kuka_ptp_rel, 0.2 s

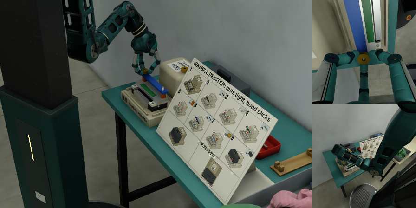R joints -9 -4 107 -38 -89 -110, 381 -19 132, 1 1 -100, -43 90 0, 24, tips 0 -21 152, 17 10 151, -18 10 152. Torso joints 828. Base. Camera -841 -956 994, 68 49 -55, 59 -81 0

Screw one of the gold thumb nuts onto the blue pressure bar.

PTP_REL {A1 -0.10, A2 4.82, A3 -5.36, A4 -2.27, A5 -14.21, A6 17.54}
GRIP(8.6)
SET_thumb({thumb_x 0.0, thumb_y -7.5, thumb_z 2.7})
SET_index({index_x 7.9, index_y 3.9, index_z 3.8})
SET_middle({middle_x -8.0, middle_y 5.0, middle_z 4.9})
